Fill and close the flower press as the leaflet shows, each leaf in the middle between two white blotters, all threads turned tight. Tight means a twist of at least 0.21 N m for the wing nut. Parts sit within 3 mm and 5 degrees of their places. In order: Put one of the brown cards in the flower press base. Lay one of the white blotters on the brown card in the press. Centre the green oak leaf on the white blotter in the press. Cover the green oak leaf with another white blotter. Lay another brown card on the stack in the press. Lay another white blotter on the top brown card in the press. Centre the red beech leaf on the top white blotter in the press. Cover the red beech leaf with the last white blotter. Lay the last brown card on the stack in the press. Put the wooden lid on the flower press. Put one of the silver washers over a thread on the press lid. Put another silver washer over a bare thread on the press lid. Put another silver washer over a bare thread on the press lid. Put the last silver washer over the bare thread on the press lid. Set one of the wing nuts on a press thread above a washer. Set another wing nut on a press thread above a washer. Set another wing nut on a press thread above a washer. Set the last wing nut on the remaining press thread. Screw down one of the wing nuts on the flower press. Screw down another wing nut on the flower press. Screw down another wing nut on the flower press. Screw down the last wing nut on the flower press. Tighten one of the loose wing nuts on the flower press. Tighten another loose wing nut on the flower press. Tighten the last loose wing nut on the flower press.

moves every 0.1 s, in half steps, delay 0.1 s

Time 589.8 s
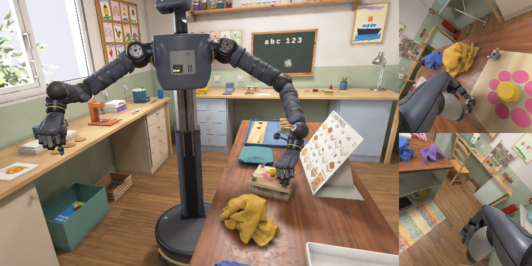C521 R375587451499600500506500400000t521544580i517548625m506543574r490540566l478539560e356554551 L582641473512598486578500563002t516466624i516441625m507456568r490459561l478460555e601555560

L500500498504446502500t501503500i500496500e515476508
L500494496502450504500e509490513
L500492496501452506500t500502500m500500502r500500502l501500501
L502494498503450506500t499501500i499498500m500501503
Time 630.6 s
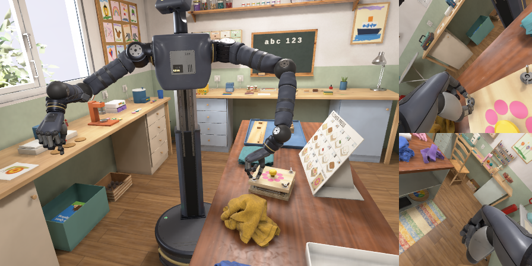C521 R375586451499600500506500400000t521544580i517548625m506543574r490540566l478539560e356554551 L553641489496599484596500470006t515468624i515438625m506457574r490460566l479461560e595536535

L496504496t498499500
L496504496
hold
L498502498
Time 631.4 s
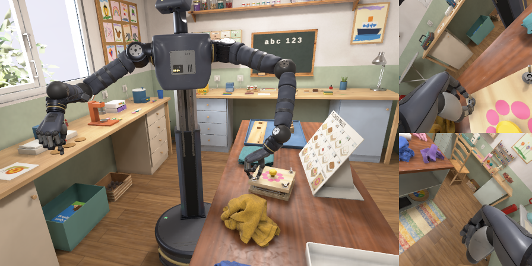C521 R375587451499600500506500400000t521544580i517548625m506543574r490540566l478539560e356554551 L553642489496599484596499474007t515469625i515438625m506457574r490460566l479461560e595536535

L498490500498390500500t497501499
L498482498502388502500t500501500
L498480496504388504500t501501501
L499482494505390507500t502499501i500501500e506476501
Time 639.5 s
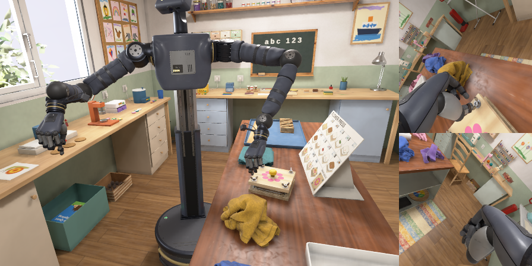C521 R375587451499600500506500400000t521544580i517548625m506543574r490540566l478539560e356554551 L553635488511599490567500574003t515466624i516440625m506457574r490460566l478461560e603527543

L502504500
L504502502
hold
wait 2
L500516498500506500500
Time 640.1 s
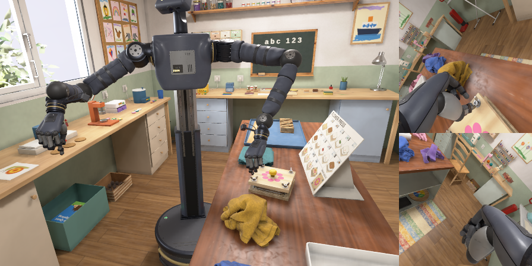C521 R375587451499600500506500400000t521544580i517548625m506543574r490540566l478539560e356554551 L553635489511599490567500574003t515466624i516440625m506457574r490460566l478461560e604527543

L500528498500510500500
L500534498
L502534500
L502522500
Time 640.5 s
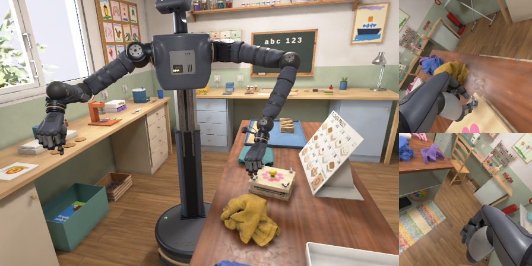C521 R375587451499600500506500400000t521544580i517548625m506543574r490540566l478539560e356554551 L553639488511599490570500571003t515466624i516440625m506457574r490460566l478461560e602530543

L502510500498504500500t499499500i500501500
L500504500498518498500t499495499i500503499
L502504500498532498500t500492498i501505499m500500498r500499498l501500498
L502504498496540498500i501505499m500500497r500500497
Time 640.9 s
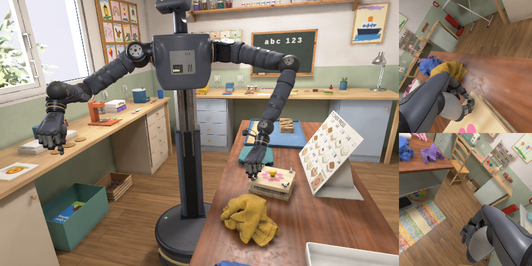C521 R375586451499600500506500400000t521544580i517548625m506543574r490540566l478539560e356554551 L553642489511599488574499567002t515466624i516441625m506457574r490460566l478461560e602532543

L502504498496542500500t500492498m500500497r500500497l501500497
L502504498498542500500t500491497i501505498m500500497r500500497
L500504498498542500500t500490497i501506498m500500497r500500497l500500498
L500504496500542500500t499490497i501508497m500500497r500500497l500500498
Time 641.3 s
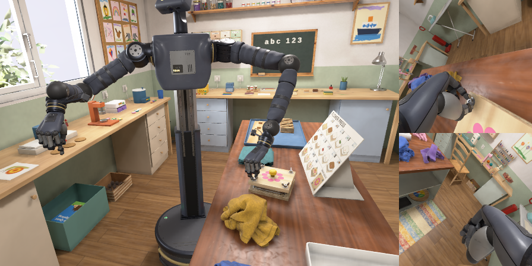C521 R375586451499600500506500400000t521544580i517548625m506543574r490540566l478539560e356554551 L553642489508598483591500543000t516465624i516443625m506457570r490460562l479461556e602532543

L500504496500538500500m500500497r500500497l500499498
L500504498500524500500t499495498i500502499m500500497r500499498l500499498
L500504498500510500500m500499498
Lt499494498i500500501r500499500
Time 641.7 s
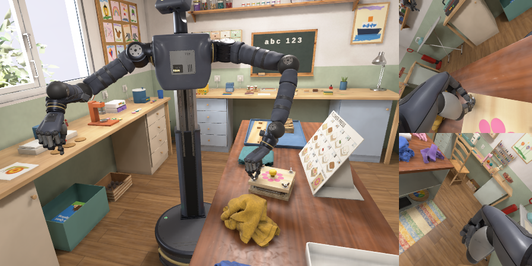C521 R375586451499600500506500400000t521544580i517548625m506543574r490540566l478539560e356554551 L553641489504598481598500519000t517463624i517447623m507456567r490460559l479460554e600532541

Li500501500
L498506498500502500500m500500501
L498506498500520500500t499493498i500502499e496506498
L500506498502538500500t499493498i500503499m500500499r499499499l500499500
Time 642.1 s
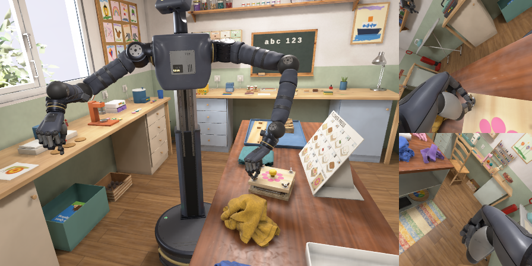C521 R375586451499600500506500400000t521544580i517548625m506543574r490540566l478539560e356554551 L553641489504598481599500517000t517462623i517447623m507455566r490459559l479460553e600532541

L500506498502546500500t499492498i501504499l500499499
L500506498502544500500m500500498r500499498l500499498
L500506496502528500500t499495499i501502499m500500498r500499498
Lt499497499i500500499
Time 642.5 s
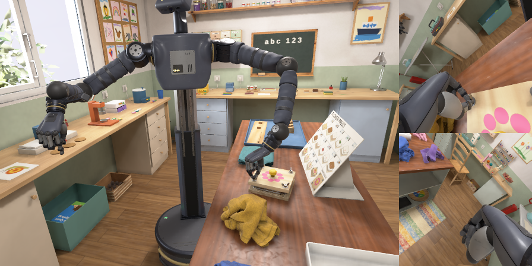C521 R375586451499600500506500400000t521544580i517548625m506543574r490540566l478539560e356553551 L553641489498598482599500488000t517460623i517447624m507455565r490458558l478459552e597534538

Lt498500500i499499500
Lt498501500i499498501m500500502r500500501l501500501
L498506498500504500500t498499499i500500501r500501502l501501502
L498506498502520500500
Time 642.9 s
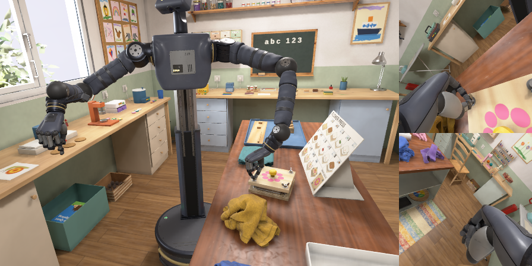C521 R375586451499600500506500400000t521544580i517548625m506543574r490540566l478539560e356553551 L553641489497598482599499483000t518459623i517446624m507455564r490457557l478459552e597535537

L500506498504538500500t498499500
L500508498504546498500i500499500
L500508498504544498500t498500500i500498500m500500501
L500506498504528498500t497501501m500501502r500500501l500500501
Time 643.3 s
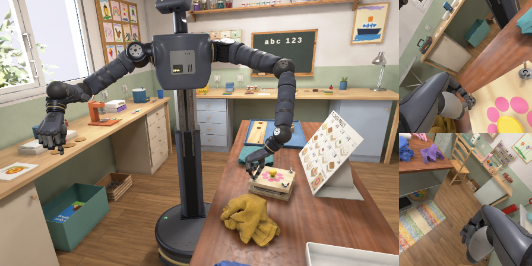C521 R375586451499600500506500400000t521544580i517548625m506543574r490540566l478539560e356553551 L553641489494599485592500461000t518460623i517447624m507455565r490458559l479459553e593536533

Li499498501m500501503r500501502l500500502
Lt498499500i500500501
Lt498500499r500500501
L498508498500494500500t498501500
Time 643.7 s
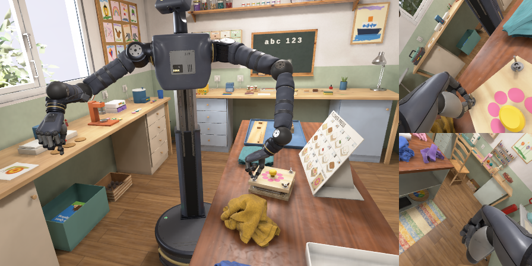C521 R375587451499600500506500400000t521544580i517548625m506543574r490540566l478539560e356553551 L553641489493599487587500451000t518459624i516445624m507456568r490459560l478460555e590536530

L498504502496452502500t497503500i499497500m500500501r500500501l501501501
L498500504492406501500t497507501i499493501m500500502r500501503l500500502
L498490502492384501500t497510501i498491501m499499504r500501505l500500502
L498480500496380502500t499505501i500497501m499500502l500500502
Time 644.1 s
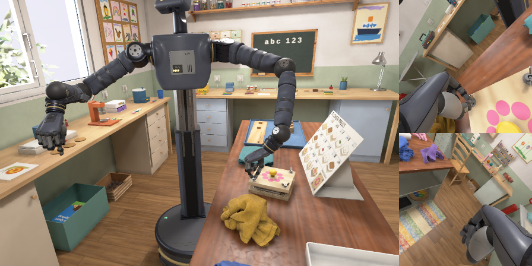C521 R374587450500600500506500400000t521544580i517548625m506543574r490540566l478539560e356554551 L553641489498599483598499482000t516462623i516443625m507456570r490459562l479460556e597534537

L498478498502378504500m500500502
L496482496505378507500i500501500m500500502l500500501e510470505
L499490494507380509500m500500502l500500501e510504517
L504500496509382511500e511542533
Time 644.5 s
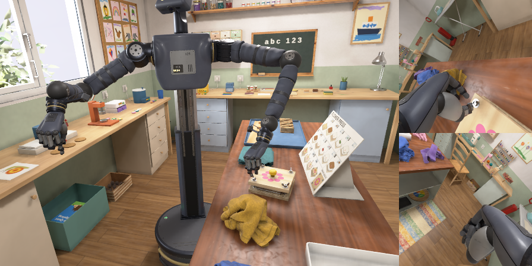C521 R375586451499600500506500400000t521544580i517548625m506543574r490540566l478539560e356553551 L552636488510599488576501565005t515467624i516439626m506456573r490460566l478460558e603527542

L510504501508382517500
L510504503504380520500l501501501e495546514
L508504501498380520500e484546498
L504504500494382520500e477548492
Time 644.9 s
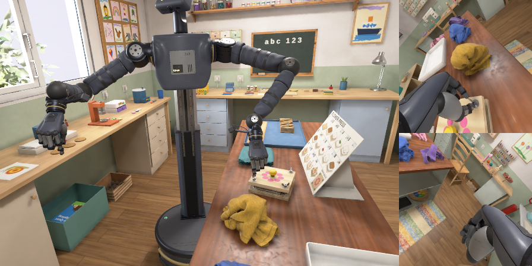C521 R375586451499600500506500400000t521544580i517548625m506543574r490540566l478539560e356553551 L553636489503600500499500600005t515467624i516439625m506456574r490460566l478460559e603537547

L500504502490382519500
L500506502488390515500e462550478
L502526504493430507500
L502542500498472502500
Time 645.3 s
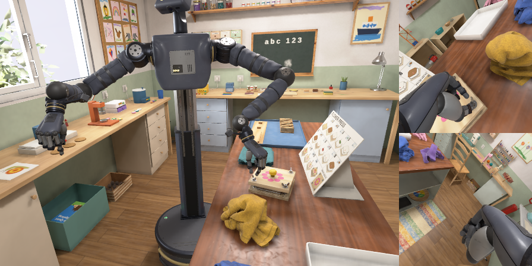C521 R374587450500600500506500400000t521544580i517548625m506543574r490540566l478539560e356554551 L553636489491599491424499565005t515467624i516439625m506456574r490460566l479461560e597547545

L502534500
L500514498500504498500t500498500i500502500
L500504500500518498500t500496499i501505499
L500502498502532496500t500498500i500502500
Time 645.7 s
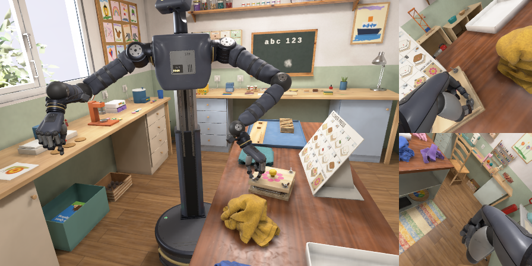C521 R375587450499600500506500400000t521544580i517548625m506543574r490540566l478539560e356554551 L554642489492599489417500556004t515467624i516440626m506456574r490460566l479461560e594552544

L502502498504540496500t500496499i501505499l500500499
L502502498504542496500t500494498i501508497m500500497r500500497l500500497e518474504
L500502498505542494500t499496499i501505498
L500502498505542494500i501503499m500500497r500500497l500500497
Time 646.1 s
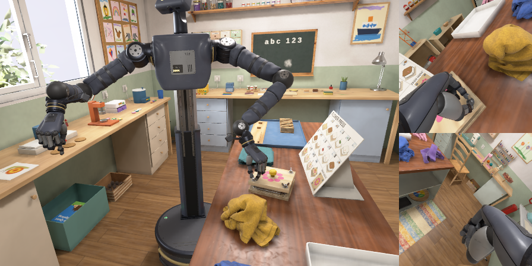C521 R375587451499600500506500400000t521544580i517548625m506543574r490540566l478539560e356554551 L554642489493600494435500576002t516466624i516441625m506456573r490460565l479461558e597548545

L500502498505542494500m500500497r500500497l500499498
L500502498503538494500i501504499m500500497r500499498
L500502498502524496500m500500497r500499498l500499499
hold
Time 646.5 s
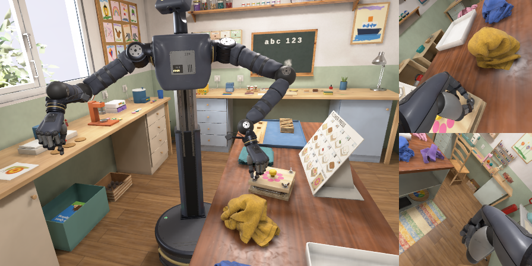C521 R375586451499600500506500400000t521544580i517548625m506543574r490540566l478539560e356554551 L554642489496600498461500592002t516466624i516441625m506456569r490460561l478460555e599544546

hold
L500502500500518498500t498495499
L500502500501538494500t498494498m500500499r500499499l501500499e508478499
L498504498501548492500t498496499
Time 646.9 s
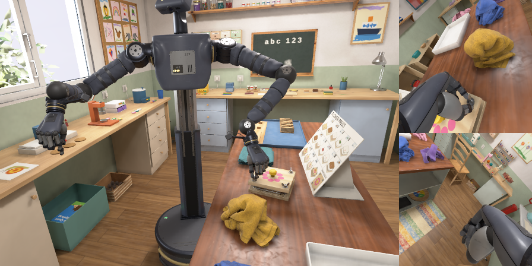C521 R375587451499600500506500400000t521544580i517548625m506543574r490540566l478539560e356554551 L554642489498600500469500595002t516466624i516442625m506456568r490459560l478460555e600543546

L500504498501544492500t499497499i500503499
L500502500501528494500
Lm500500501r499500501l500500501
hold
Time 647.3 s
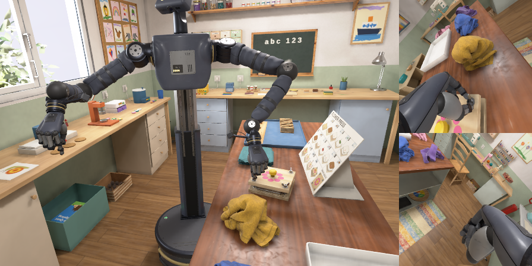C521 R375587451499600500506500400000t521544580i517548625m506543574r490540566l478539560e356554551 L553642489503600500497500600003t516466624i516441625m506456567r490458560l479460554e601540546

hold
L500504500500520498500t498495498i501504499
L500504498501540494500t498494498i501505498m500500499r500500499l500500499
L498502498499546492500t498495498m500500498r500500498
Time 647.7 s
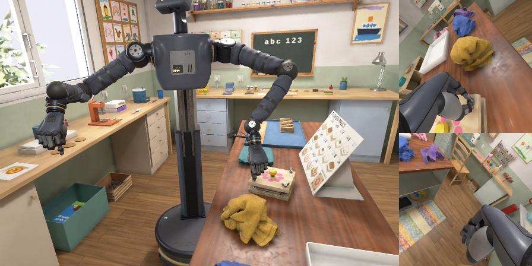C521 R375587451499600500506500400000t521544580i517548625m506543574r490540566l478539560e356554551 L553642489504600500503500600002t516466624i516441625m506456568r490459561l479459555e602539546

L500502500499544492500t498496499i500503499m500500499r500500499e503478492
L500502500498528496500t498495498i500503499
Lt498494498i501505499
Lt498493498m500500499r500499499l501500499
